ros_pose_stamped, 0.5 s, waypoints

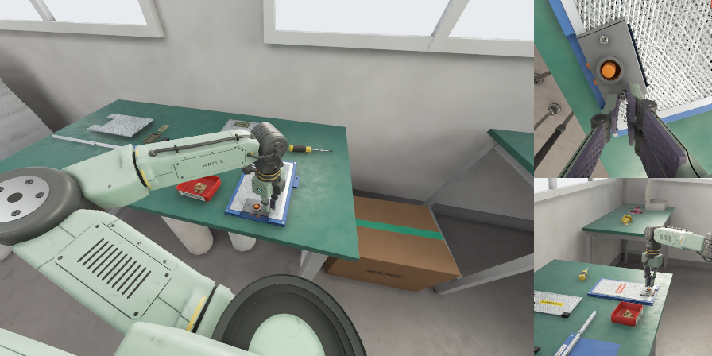R 556 91 48, 0 0 -100, 94 -34 0, 8. Base. Head 13 47. Camera 234 18 530, 67 16 -73, 23 -97 0
pose: {position: {x: 0.5558, y: 0.0908, z: 0.0483}, orientation: {x: 0.820, y: 0.573, z: 0.000, w: 0.002}}
gripper: {position: 0.0083}
base: {forward: 0.0000, left: 0.0000, turn_left: 0.000}
head: {pan: 0.231, tilt: 0.818}

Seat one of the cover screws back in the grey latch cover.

pose: {position: {x: 0.5558, y: 0.0907, z: 0.0453}, orientation: {x: 0.820, y: 0.573, z: 0.000, w: 0.002}}
gripper: {position: 0.0063}
base: {forward: -0.0001, left: 0.0000, turn_left: 0.000}
